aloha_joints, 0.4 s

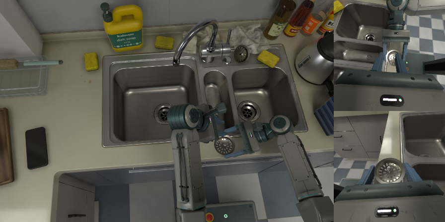R joints 3 -11 77 48 -89 79, 444 40 842, -11 86 -50, 99 12 0, 76. L joints 4 -5 106 38 -104 104, 471 72 967, 3 -67 -75, -100 -5 0, 30. Torso joints 928. Camera 216 277 1798, 37 -3 -93, -8 -100 0
[0.065, -0.089, 1.849, 0.661, -1.807, 1.819, 0.27, 0.058, -0.198, 1.337, 0.844, -1.550, 1.382, 0.69, 0.928]

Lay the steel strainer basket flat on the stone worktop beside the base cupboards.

[0.065, -0.089, 1.849, 0.661, -1.807, 1.820, 0.27, 0.058, -0.199, 1.336, 0.843, -1.550, 1.383, 0.60, 0.928]
